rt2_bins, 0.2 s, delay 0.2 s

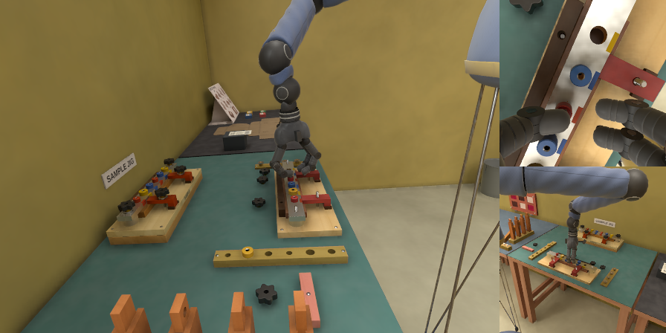R 552 -245 70, -7 -4 -100, -87 -48 8, 23, tips 0 -24 160, 15 22 160, -15 22 160. Camera 511 585 426, 21 -91 -36, -98 -19 -9

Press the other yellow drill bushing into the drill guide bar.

0 138 160 133 129 127 126 213 128 131 126 128 128 128 128 128 128
